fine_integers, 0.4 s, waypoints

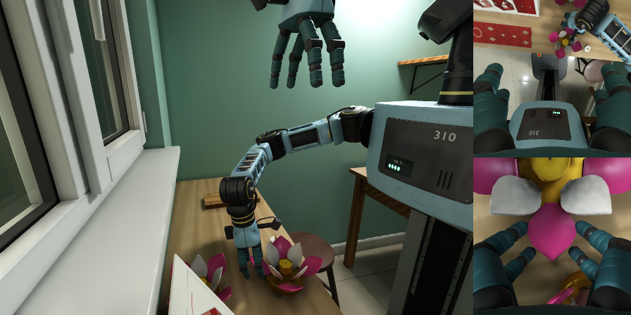R 460 -128 51, -17 7 -98, 34 94 1, 53, tips 19 -35 131, 19 34 131, -19 30 131, -19 -30 130. L 411 -28 512, 0 0 -100, 0 -100 0, 112, tips 19 66 131, 19 -66 131, -19 -66 131, -19 66 131. Base. Camera 631 314 498, -27 -92 -30, -96 29 -3
45996,-12792,5120,-5161,-29192,-622,5310,1895,-3486,13076,1857,3444,13124,-1857,2989,13096,-1857,-2993,13035,41095,-2826,51184,-31399,1,19,11170,1856,6610,13104,1857,-6608,13104,-1857,-6609,13104,-1857,6613,13102,0,0,0

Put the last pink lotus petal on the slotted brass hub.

46019,-12817,4926,-5169,-29204,-631,5903,1901,-3885,13076,1857,3841,13128,-1857,3339,13096,-1857,-3343,13035,41119,-2846,51172,-31410,5,10,11170,1856,6610,13104,1857,-6608,13104,-1857,-6609,13104,-1857,6614,13102,12,25,2
